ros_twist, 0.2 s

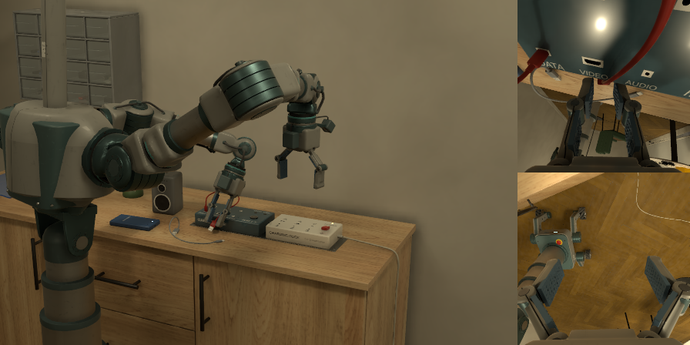R 379 -397 272, 0 0 -100, 0 -100 0, 96. L 506 21 43, -46 9 -88, 27 -93 -24, 25. Base. Camera -878 -1435 785, 70 65 -29, 68 -73 0

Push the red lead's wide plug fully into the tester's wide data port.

right_twist: {linear: {x: 0.000, y: 0.000, z: 0.000}, angular: {x: 0.00, y: 0.00, z: 0.00}}
right_gripper: {position: 0.096}
left_twist: {linear: {x: 0.003, y: 0.001, z: 0.004}, angular: {x: 0.00, y: 0.00, z: 0.00}}
left_gripper: {position: 0.025}
cmd_vel: {linear: {x: 0.000, y: 0.000}, angular: {z: 0.00}}
